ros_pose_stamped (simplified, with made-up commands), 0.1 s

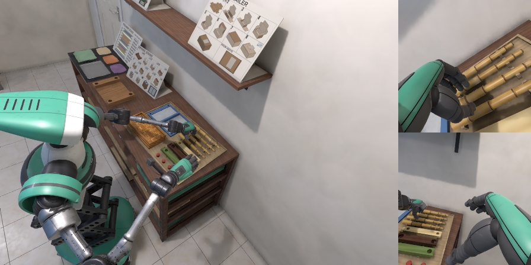R 531 -55 341, 10 64 -77, 84 36 41, 96, tips 15 -12 123, 21 106 124, 4 106 125, -13 107 122, -28 104 102. L 643 329 105, 19 13 -97, -80 -56 -24, 31, tips 15 -23 124, 21 -69 125, 4 -69 125, -12 -70 122, -28 -72 109. Base. Camera 421 -645 1191, 19 67 -72, 98 -14 12
right_pose: {position: {x: 0.5306, y: -0.0550, z: 0.3405}, orientation: {x: -0.467, y: -0.815, z: -0.321, w: 0.120}}
right_gripper: {position: 0.0960}
right_thumb: {thumb_x: 0.0150, thumb_y: -0.0121, thumb_z: 0.1230}
right_index: {index_x: 0.0211, index_y: 0.1057, index_z: 0.1242}
right_middle: {middle_x: 0.0040, middle_y: 0.1064, middle_z: 0.1253}
right_ring: {ring_x: -0.0125, ring_y: 0.1067, ring_z: 0.1216}
right_little: {little_x: -0.0281, little_y: 0.1044, little_z: 0.1022}
left_pose: {position: {x: 0.6426, y: 0.3286, z: 0.1048}, orientation: {x: -0.880, y: 0.460, z: -0.055, w: 0.105}}
left_gripper: {position: 0.0313}
left_thumb: {thumb_x: 0.0152, thumb_y: -0.0230, thumb_z: 0.1238}
left_index: {index_x: 0.0209, index_y: -0.0692, index_z: 0.1254}
left_middle: {middle_x: 0.0042, middle_y: -0.0694, middle_z: 0.1252}
left_ring: {ring_x: -0.0124, ring_y: -0.0702, ring_z: 0.1216}
left_little: {little_x: -0.0276, little_y: -0.0722, little_z: 0.1094}
base: {forward: 0.0000, left: 0.0000, turn_left: 0.000}

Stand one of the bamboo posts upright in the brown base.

right_pose: {position: {x: 0.5305, y: -0.0550, z: 0.3405}, orientation: {x: -0.467, y: -0.815, z: -0.321, w: 0.120}}
right_thumb: {thumb_x: 0.0149, thumb_y: -0.0120, thumb_z: 0.1231}
right_index: {index_x: 0.0211, index_y: 0.1056, index_z: 0.1243}
right_middle: {middle_x: 0.0039, middle_y: 0.1063, middle_z: 0.1253}
right_ring: {ring_x: -0.0126, ring_y: 0.1067, ring_z: 0.1216}
left_pose: {position: {x: 0.6429, y: 0.3286, z: 0.0974}, orientation: {x: -0.880, y: 0.460, z: -0.056, w: 0.105}}
left_gripper: {position: 0.0271}
left_thumb: {thumb_x: 0.0152, thumb_y: -0.0270, thumb_z: 0.1238}
left_index: {index_x: 0.0209, index_y: -0.0662, index_z: 0.1254}
left_middle: {middle_x: 0.0042, middle_y: -0.0687, middle_z: 0.1253}
left_ring: {ring_x: -0.0124, ring_y: -0.0706, ring_z: 0.1217}
left_little: {little_x: -0.0275, little_y: -0.0723, little_z: 0.1095}
